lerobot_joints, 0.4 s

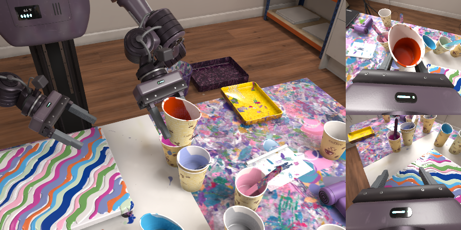R joints 97 43 -124 120 -2 -16 -92, 475 39 109, 42 74 -53, 87 -50 0, 86. L joints 34 26 -13 107 -77 -79 -77, 624 236 185, 76 18 -63, 21 -98 -3, 55. Torso joints 618. Camera 1119 35 669, -72 27 -64, 35 94 0
{"right_j1.pos": 97.1, "right_j2.pos": 43.2, "right_j3.pos": -124.3, "right_j4.pos": 120.3, "right_j5.pos": -2.1, "right_j6.pos": -16.2, "right_j7.pos": -91.7, "right_grip.pos": 78, "left_j1.pos": 34.2, "left_j2.pos": 26.0, "left_j3.pos": -13.0, "left_j4.pos": 107.0, "left_j5.pos": -76.7, "left_j6.pos": -79.1, "left_j7.pos": -77.2, "left_grip.pos": 50, "t1.pos": 617.9}

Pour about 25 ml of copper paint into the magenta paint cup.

{"right_j1.pos": 97.1, "right_j2.pos": 43.2, "right_j3.pos": -124.3, "right_j4.pos": 120.3, "right_j5.pos": -2.2, "right_j6.pos": -16.2, "right_j7.pos": -91.7, "right_grip.pos": 78, "left_j1.pos": 27.4, "left_j2.pos": 40.6, "left_j3.pos": -5.8, "left_j4.pos": 115.3, "left_j5.pos": -79.1, "left_j6.pos": -52.7, "left_j7.pos": -83.5, "left_grip.pos": 46, "t1.pos": 617.7}
